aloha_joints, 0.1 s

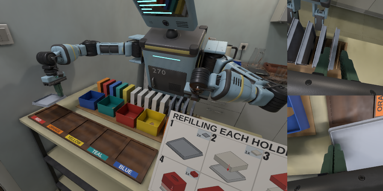R joints 112 63 -87 72 -84 89 -89, 542 -495 929, -1 12 -99, 99 13 0, 1. L joints 97 54 -70 129 125 -108 -96, 253 221 984, -65 -1 -76, -1 100 0, 22. Torso joints 418. Base. Camera 948 252 1339, -78 -38 -49, -47 88 5
[1.688, 0.942, -1.224, 2.260, 2.184, -1.887, -1.673, 0.20, 1.955, 1.106, -1.527, 1.256, -1.471, 1.548, -1.557, 0.01, 0.418, 0.000, 0.000, 0.000]

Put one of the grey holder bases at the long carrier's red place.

[1.686, 0.943, -1.225, 2.260, 2.180, -1.886, -1.674, 0.20, 1.897, 1.095, -1.551, 1.237, -1.543, 1.463, -1.490, 0.00, 0.418, 0.000, 0.000, 0.000]
